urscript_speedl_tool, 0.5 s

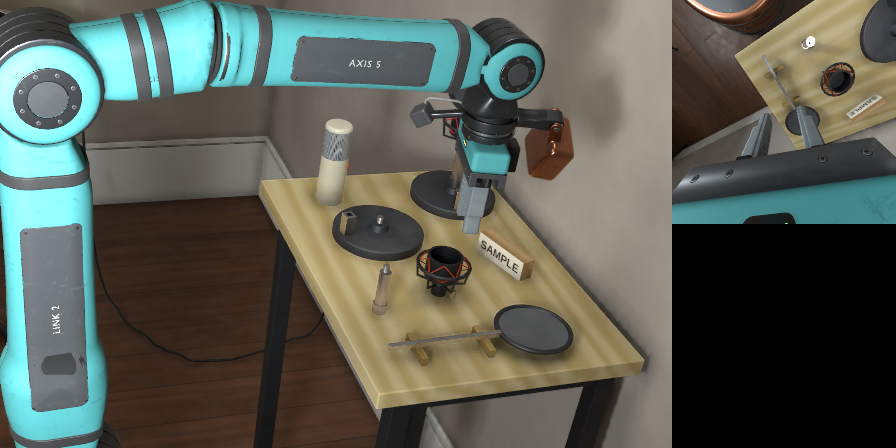R 269 727 1277, 0 100 0, -6 0 100, 36. Camera 944, 6 51 86, 99 -12 0

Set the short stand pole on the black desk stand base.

speedl(in_tool([0.125, 0.111, 0.162, -0.01, 0.00, 0.17]), a=5)
rq_move(171)
